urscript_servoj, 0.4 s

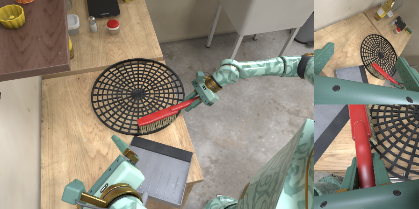R joints 27 58 -39 113 -121 52 -36, 465 -205 952, 43 60 -68, 82 -56 2, 22. L joints 76 66 -38 129 100 -86 -96, 481 235 1292, 76 -38 -53, -19 -91 38, 110. Torso joints 390. Camera 282 342 1817, 27 -47 -84, -85 -53 2
servoj([0.4635, 1.0073, -0.6889, 1.9730, -2.1162, 0.9040, -0.6310]) # right
rq_move(205) # right
servoj([1.3239, 1.1532, -0.6618, 2.2506, 1.7383, -1.5069, -1.6686]) # left
rq_move(0) # left
set_torso([0.390])

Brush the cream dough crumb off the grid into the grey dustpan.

servoj([0.3122, 1.0609, -0.6724, 2.0847, -2.1636, 0.7998, -0.5397]) # right
rq_move(255) # right
